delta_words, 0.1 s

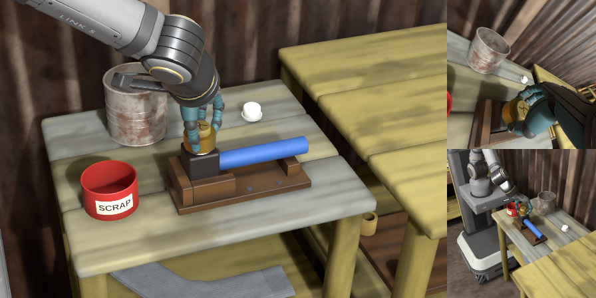R -26 565 808, 0 100 -2, 36 2 93, 36, tips 11 15 104, 25 64 105, 4 63 105. Base. Camera 666, 1 59 81, 100 -1 0

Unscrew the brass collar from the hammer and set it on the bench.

R up 1 away 1 tipaway 1 ccw 36 tipleft 1 close 15t508542481i492469488m500483494 B500500500
